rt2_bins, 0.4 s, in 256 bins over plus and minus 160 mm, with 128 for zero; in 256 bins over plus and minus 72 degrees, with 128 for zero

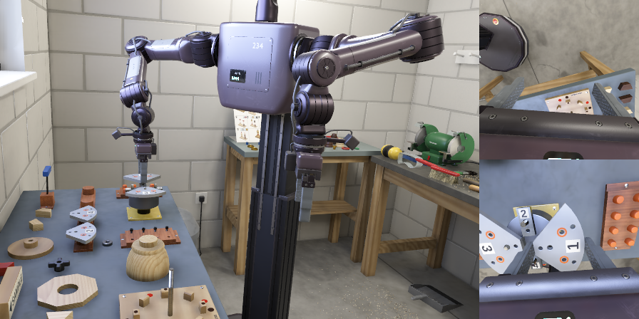R 269 -321 124, 0 0 -100, -58 -81 0, 78. L 439 380 253, 0 0 -100, 84 54 1, 110. Base. Camera 1192 745 552, -79 -56 -25, -59 80 7

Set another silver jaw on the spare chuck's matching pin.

0 128 128 127 128 128 128 96 128 128 128 128 128 128 0 128 128 128
